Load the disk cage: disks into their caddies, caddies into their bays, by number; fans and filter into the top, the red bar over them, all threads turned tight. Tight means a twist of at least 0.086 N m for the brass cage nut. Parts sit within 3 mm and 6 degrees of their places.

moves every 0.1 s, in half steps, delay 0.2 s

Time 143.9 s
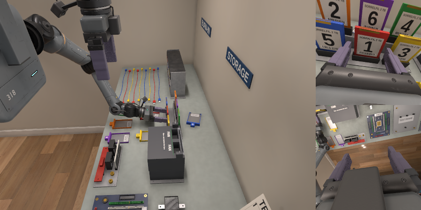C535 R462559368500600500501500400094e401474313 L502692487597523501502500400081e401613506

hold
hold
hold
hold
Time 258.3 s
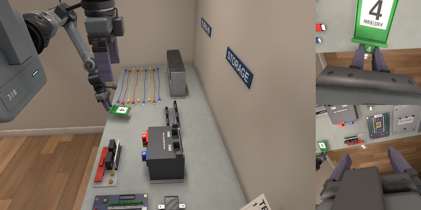C535 R464560367500600500502500400094e405473311 L411687499520598497482500402023e370555533

L506464380500494500500
L513472378500494500500
L519478379498494500500
L522484386498494500500
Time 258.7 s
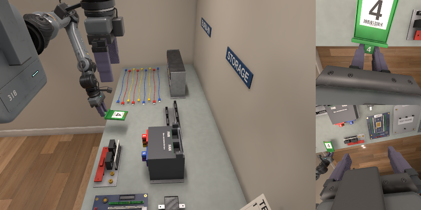C535 R464559367500600500502500400094e404473312 L412679473520598498486500401023e378561533

L524490395500494500500
L522492402500494500500
L520492410500494500500e650580415
L520492416
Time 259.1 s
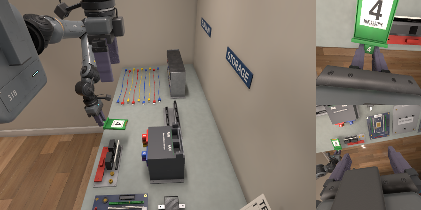C535 R464559367500600500502500400094e404473312 L417676449521598498491500400023e404579525

L522494419502496500500
L519494414501494502500e630548355
L522494411502494500500e634504337
L527492406502494500500e627460323
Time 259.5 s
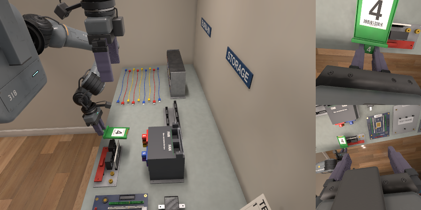C535 R464559367500600500502500400094e404473312 L421674430520598498494499400023e434592499

L529490396502492500500e607438322
L534490401502492500500e575430345
L540492413500494500500e548424380
L548494446500496500500e529426431
